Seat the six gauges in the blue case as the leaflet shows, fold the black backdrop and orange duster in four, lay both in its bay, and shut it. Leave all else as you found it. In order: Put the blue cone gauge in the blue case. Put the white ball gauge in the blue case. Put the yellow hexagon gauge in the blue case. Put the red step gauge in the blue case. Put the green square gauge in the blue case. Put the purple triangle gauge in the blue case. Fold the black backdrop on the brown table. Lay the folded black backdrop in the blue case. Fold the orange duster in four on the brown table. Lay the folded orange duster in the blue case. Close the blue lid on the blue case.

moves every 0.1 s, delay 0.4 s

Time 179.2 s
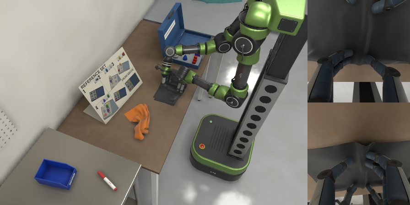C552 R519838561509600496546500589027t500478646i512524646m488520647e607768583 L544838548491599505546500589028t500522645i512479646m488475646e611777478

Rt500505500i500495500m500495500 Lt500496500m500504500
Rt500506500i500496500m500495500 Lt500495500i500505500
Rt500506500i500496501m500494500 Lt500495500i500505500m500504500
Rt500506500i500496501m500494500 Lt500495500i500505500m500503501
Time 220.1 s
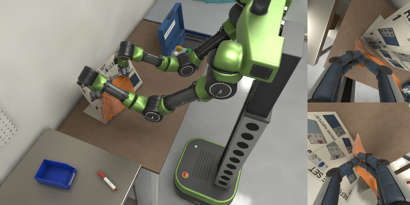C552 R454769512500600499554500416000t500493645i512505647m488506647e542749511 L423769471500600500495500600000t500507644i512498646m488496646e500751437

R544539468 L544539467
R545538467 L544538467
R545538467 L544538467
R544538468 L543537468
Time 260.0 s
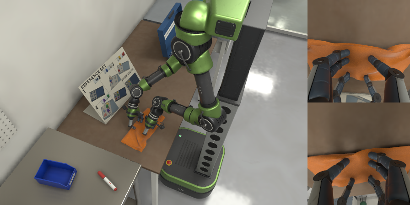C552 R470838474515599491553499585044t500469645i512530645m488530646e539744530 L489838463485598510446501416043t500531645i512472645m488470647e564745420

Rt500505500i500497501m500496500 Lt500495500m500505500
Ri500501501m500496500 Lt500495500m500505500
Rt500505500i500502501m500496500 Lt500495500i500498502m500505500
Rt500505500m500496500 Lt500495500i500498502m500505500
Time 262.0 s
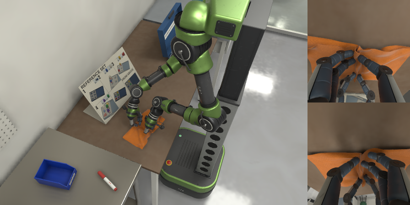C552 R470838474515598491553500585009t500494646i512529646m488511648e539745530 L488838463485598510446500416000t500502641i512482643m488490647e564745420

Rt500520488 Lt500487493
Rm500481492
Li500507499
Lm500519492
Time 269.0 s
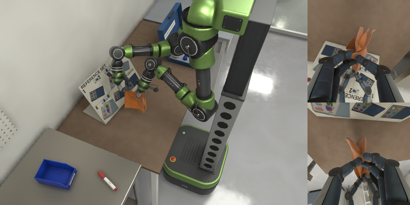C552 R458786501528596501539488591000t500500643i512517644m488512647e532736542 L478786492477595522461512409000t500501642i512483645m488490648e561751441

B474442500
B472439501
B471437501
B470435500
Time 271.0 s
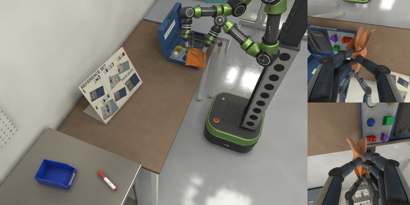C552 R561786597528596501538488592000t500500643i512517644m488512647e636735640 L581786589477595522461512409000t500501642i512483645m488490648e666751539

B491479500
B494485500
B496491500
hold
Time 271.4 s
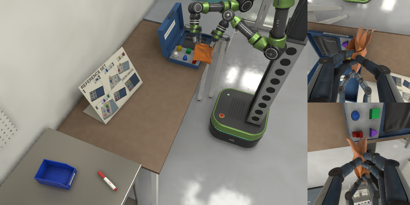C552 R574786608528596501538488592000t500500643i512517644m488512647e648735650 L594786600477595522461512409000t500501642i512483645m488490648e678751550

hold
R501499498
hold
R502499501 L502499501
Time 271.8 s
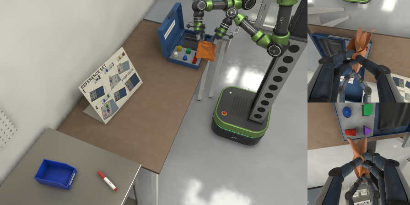C552 R578786613528596501538488592000t500500643i512517644m488512647e651735654 L598786605477595522461512409000t500501642i512483645m488490648e681751553

hold
hold
hold
hold
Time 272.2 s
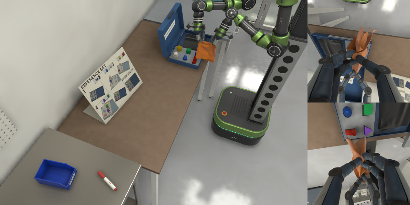C552 R577786612528596501538488592000t500500643i512517644m488512647e651735654 L598786604477595522461512409000t500501642i512483645m488490648e681751553

hold
hold
hold
hold
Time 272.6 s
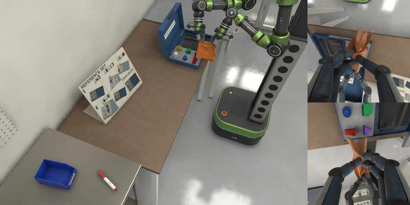C552 R578786612528596501538488592000t500500643i512517644m488512647e651736654 L598786604477595522461512409000t500501642i512483645m488490648e681751553

hold
hold
hold
hold
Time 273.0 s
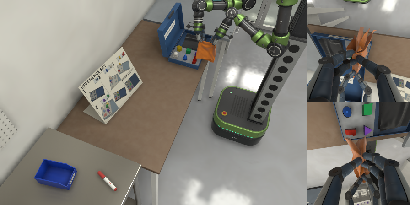C552 R578786612528596501538488592000t500500643i512517644m488512647e651736654 L598786604477595522461512409000t500501642i512483645m488490648e681751553

hold
R493501503503500502500 L494501503503500502500
R484503506506500504500 L485503506506500504500
R469505511510500507500 L470507510510499507500
R458508515512500510500 L458510514512499509500
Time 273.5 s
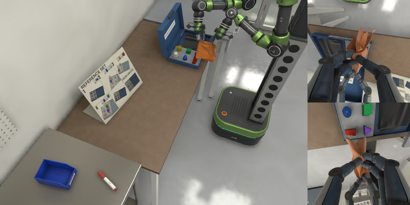C552 R578786612528596501538488592000t500500643i512517644m488512647e651736654 L598786604477595522461512409000t500501642i512483645m488490648e681751553

R447511519511500513500 L448513518511499513500
R442513522509499516500 L443514521509499516500
R445516526507498518500 L447517525506498518500
R456519531505498518500 L456520530505498518500m500521490
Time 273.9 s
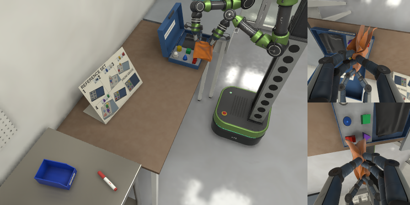C552 R569788615522597510539482590000t500500643i512517644m488512647e646731652 L589788607471591531461518410000t500501642i512483645m488490648e680752556

R479524538 L480524537504498516500
R500527544500500505500 L503528543504499513500
R516526548497501498500 L519527546504499511500
R521522550496501494500 L524523548505499510500
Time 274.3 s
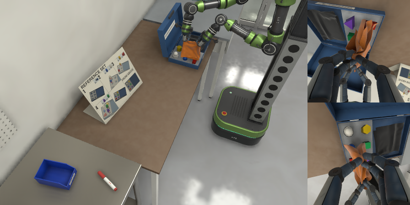C552 R549794624504598519541481589000t500500643i512517644m488512647e637722652 L569794615454580538459518411000t500501642i512483644m488490648e673754562

R522519550496501493500 L525519549504499508500
R522518551497501494500 L525517550504499506500
R522518550 L524518550502499504500
R523519550 L524519550
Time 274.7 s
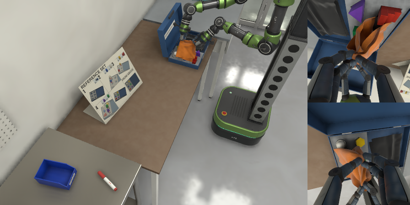C552 R550802637501598518542483589000t500500643i512517644m488512647e639726657 L570802628444572540458517411000t500501642i512483644m488490648e671754562

R523522548 L524522548
R522524547 L524524546
R520525542 L522525542
R518525538 L519525538
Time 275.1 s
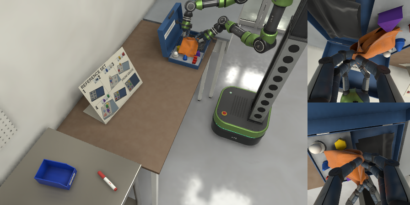C552 R558809656508599515542483589000t500500643i512517644m488512647e645733668 L578810648438567541459517410000t500501642i512483644m488490648e664754568

R517526535 L518526535
R516526533 L517526533
R514524530 L516524530
R512521526 L514521526
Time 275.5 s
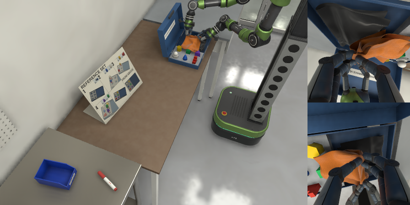C552 R564818672508599515542483589000t500500643i512517644m488512647e651737674 L584818663437566541459517410000t500501642i512483644m488490648e659754579

R511518521 L512517522
R509514517t500517490 L510514517m500521490
R506508510t500509494i500497499m500486494 L508509511t500494496i500506499m500514493
R503503504t500493500i500499501m500498498 Lt500508502i500501501m500501497
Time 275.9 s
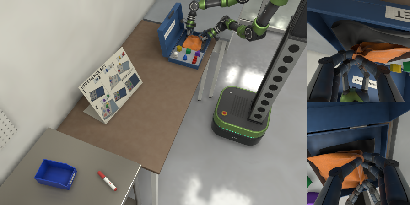C552 R569826682508599515542483589000t500500643i512517644m488512647e652737677 L589826673437566541459517410000t500501642i512483644m488490648e656752589

Rt500481502i500502502m500506499 Lt500518503i500498502m500492498
Rt500480503i500502503m500509500 Lt500519504m500490499
Rt500485502i500502502 Lt500514502
Rt500494501m500504501 Lt500506501
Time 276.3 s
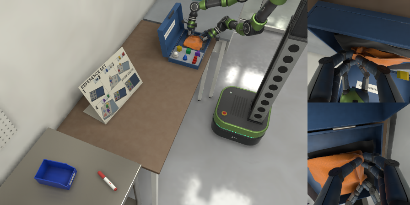C552 R571831688508599515542483589000t500498643i512517644m488511647e652737680 L591831679438567541459517410000t500502642i512484645m488490647e655749599

Rt500499500m500501500 Lt500501500m500499500
hold
R501499499
hold
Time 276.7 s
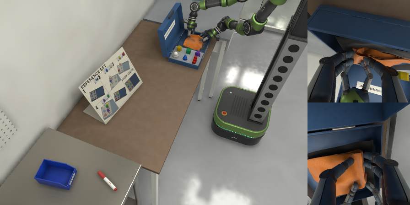C552 R571831687508599515542483589023t500479646i512519647m488519647e652737680 L592831678438567541459517411023t500521646i512481646m488481646e655749599

hold
R501494499 L500494499
R501488499 L500488499
R501479499 L501479499
R501472499 L501473499
R501466499 L501467499
R502465500 L500465499500501500500t500504500i500495500m500496500
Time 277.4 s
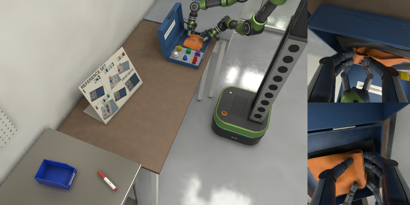C552 R571829687508599515542483589023t500479646i512519647m488519646e653738680 L591830679438567541459517411022t500520645i512481646m488481646e655749598

R507473504 L496474496498503500500t500507500i500493500m500493500
R512483511500501500500 L491484493495507501500t500506500
R518489522499501500500 L484489489489512501500i500496500
R519488535499502501500 L477485488485516501500
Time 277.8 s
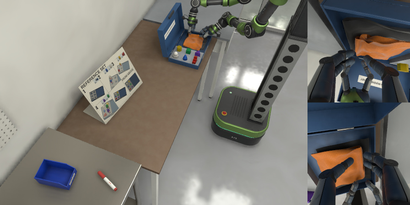C552 R571819687508599515542483589023t500479646i512519647m488519646e657741679 L592819678438567541458517411024t500521645i512481646m488480646e656751593

R521484547498504502500 L470474490481519499500
R521481556497506503500 L465464494478521496500
R520480556497506503500 L462453500476522494500
R517482551497505503500 L461447503475522493500
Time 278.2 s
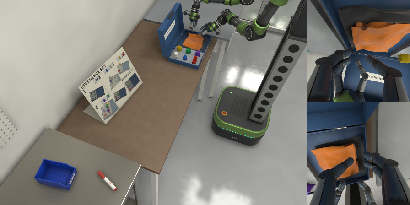C552 R576814694507599514543484589023t500479646i512519647m488519646e663744681 L587814676443571541447507415036t500527646i512474646m488474646e656752589

R513486539498504502500 L460445504476523492500
R510490527499503502500 L460446502477524492500
R507494514 L461447500479525491500
R504496505500501500500 L461447497481526490500
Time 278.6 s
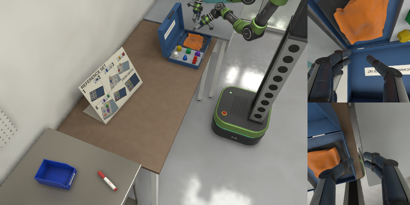C552 R582807713504599510549489586023t500479646i512519647m488519646e668745687 L574800675458585533427491432036t500527646i512474646m488474646e651751592

L461447497482527488500
L460448498483527487500
L458450499484527486500
L456453500486527485500
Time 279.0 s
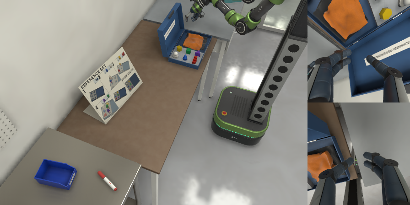C552 R585805720503600509552491585023t500479646i512519647m488519646e669745690 L561782675476595519410486460036t500527646i512474646m488474646e640745602

L455461498488528484500
L454470496491528485500
L456482493495528486500
L459490491498526488500
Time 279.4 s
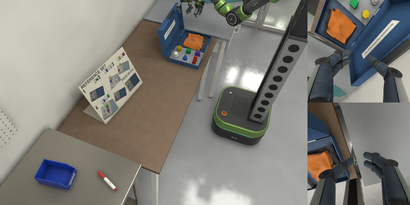C552 R585805720503600509552491585023t500479646i512519647m488519646e669745690 L547765675497600504400497493036t500527646i512474646m488474646e623733612

L468497491500521491500
R501499499 L477499492501515494500
L488500495
L495499497501504499500
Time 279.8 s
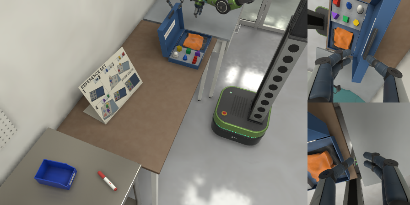C552 R585805720503600509552491585023t500479646i512519647m488519646e669745690 L533758674513599494403514521036t500527646i512474646m488474646e609720617

hold
hold
hold
hold
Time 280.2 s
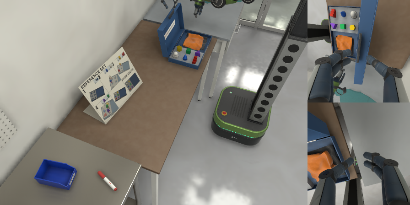C552 R585805720503600509552491585023t500479646i512519647m488519646e669745690 L525758672519598492410521538036t500527646i512474646m488474646e599709617

hold
hold
L502500498
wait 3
L503506497t500497500i500503500m500503500
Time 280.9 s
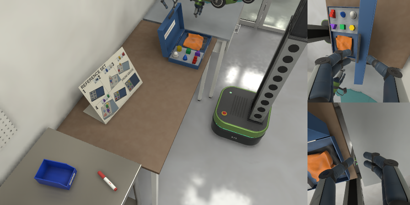C552 R585805720503600509552491585023t500479646i512519647m488519646e669745690 L525758672519598492410521538036t500527646i512474646m488474646e599709617

L504514496t500496499i500502500m500502500
L506522495500499500500t500497500i500503500m500503500
L506524496t500495500i500504500m500505500
L506524496i500504500
L506521497t500496500i500504500m500505500
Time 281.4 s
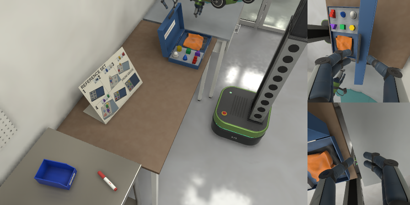C552 R585805720503600509552491585023t500479646i512519647m488519646e669745690 L525758671519598492410521538035t500527646i512474646m488474646e599710617

L504514497i500502500m500502500
L503506498t500494498i500504499m500504499
Lt500499500i500501500m500501500
Lt500496499i500503499m500503499
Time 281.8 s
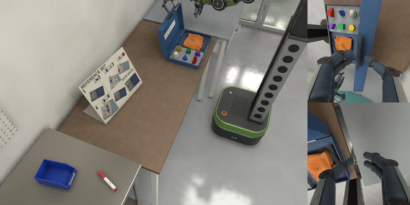C552 R585805720503600509552491585023t500479646i512519647m488519646e669745690 L527768670519598492410521538024t500521645i512479646m488480646e602714615

Lt500499501i500503501m500503501
hold
Li500501500m500501500
Lt500494498i500504498m500504498
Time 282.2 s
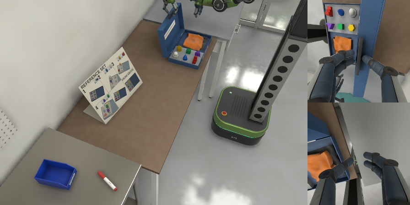C552 R585805720503600509552491585023t500479646i512519647m488519646e669745690 L528770670519598492410521538017t500517645i512482646m488483646e602715615

Lt500499500i500501500m500501500
hold
Lt500503501
hold
Lt500501500
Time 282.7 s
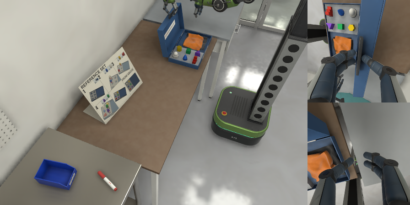C552 R585805720503600509552491585023t500479646i512519647m488519646e669745690 L528770670519598492410521538010t500513644i512486646m488486646e602715615

L502499498
L508497496501500502500
L517496492502500506500
L531494487504500510500
L543494481506500513500t500498500
L551496478507500515500
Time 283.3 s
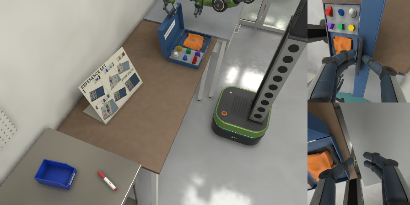C552 R585805720503600509552491585023t500479646i512519647m488519646e669745690 L528770670519598492410520538013t500516645i512485647m488486647e603716615

L555499476507500517500t500497500
L555504476507500517500t500496499
L554508476507500517500
L553513477507500517500
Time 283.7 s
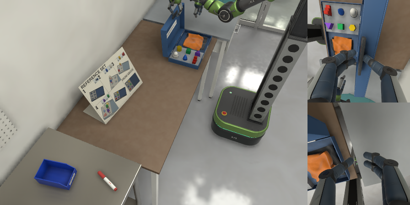C552 R585805720503600508552491585023t500479646i512519647m488519646e669745690 L537769666507600497408507538015t500518646i512485647m488486647e613729609

L552516477507500517500t500497499
L551520478507500517500
L549524478507501517500
L547528479508501517500
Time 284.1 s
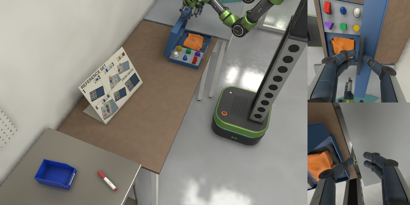C552 R585805720503600508552491585023t500479646i512519647m488519646e669745690 L558771657483598507409482538013t500516646i512485647m488486647e641749590

L545532481508501518500
L542536482508500518500t500499500
L540539483507500518500
L537543484507500517500t500501500
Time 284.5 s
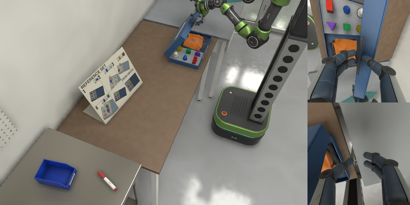C552 R585805720503600508552491585023t500479646i512519647m488519646e669745690 L574778650463592515415460535012t500514645i512485647m488486647e662754570

L534545486507501517500
L530546488508501517500
L527546489508501517500t500501500
L522541492507501515500
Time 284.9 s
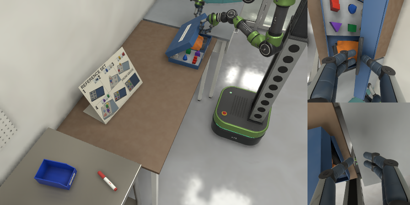C552 R585805720503600509552491585023t500479646i512519647m488519646e669745690 L587791644445581522426441531011t500514645i512485647m488486647e673752551

L517535494506501513500
L512529496505500511500
L510527497505500509500
L508527497504500509500
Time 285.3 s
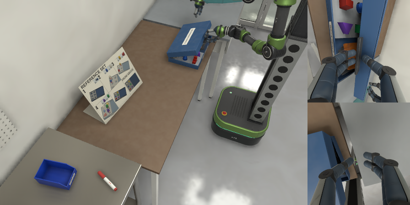C552 R585805720503600509552491585023t500479646i512519647m488519646e668745690 L596807641430566528439425526012t500515645i512485647m488486647e671751544

L507527497504500508500
L506527498504500508500
L505527498504500508500
L504525498503500508500
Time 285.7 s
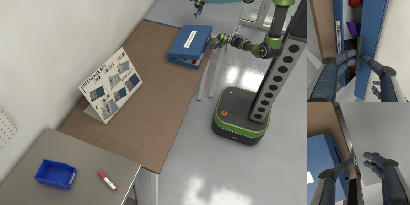C552 R585805720503600509552491585023t500479646i512519647m488519646e669745690 L600817639423555532449417521013t500515645i512485647m488485647e668752548

L504522499502500507500m500501499
L503514499
L502507499501500502500i500501500
hold
